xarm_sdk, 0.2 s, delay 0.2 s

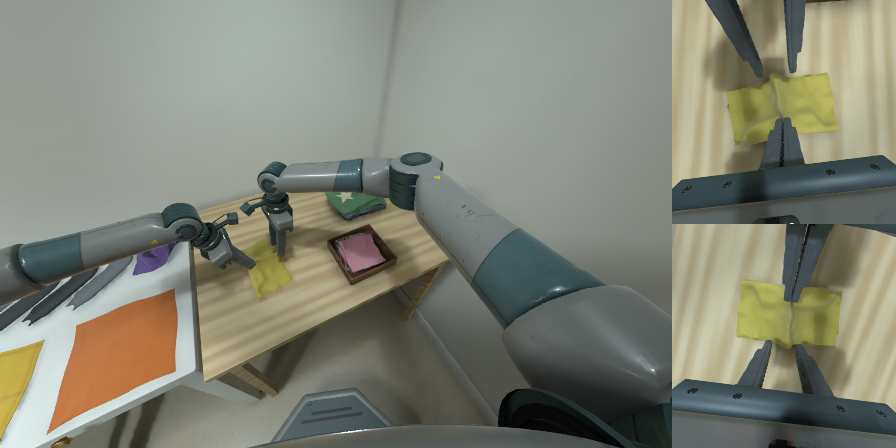R 608 134 68, -8 15 -98, 89 45 0, 42. L 564 222 51, 15 -30 -94, -89 -45 0, 2. Base. Camera 136 -6 664, 68 -8 -73, -11 -99 0
right.set_servo_cartesian([608.2, 133.9, 67.6, -179.9, -10.1, 116.9])
right.set_gripper_position(279)
left.set_servo_cartesian([563.5, 221.8, 51.0, 180.0, -19.8, -62.9])
left.set_gripper_position(15)
base.move(0.0, 0.0, 0.0)

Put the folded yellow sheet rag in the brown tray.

right.set_servo_cartesian([607.4, 134.0, 66.3, -179.9, -10.1, 116.9])
right.set_gripper_position(299)
left.set_servo_cartesian([563.4, 221.5, 53.6, 179.9, -19.9, -62.9])
left.set_gripper_position(20)
base.move(-0.1, 0.1, 0.0)
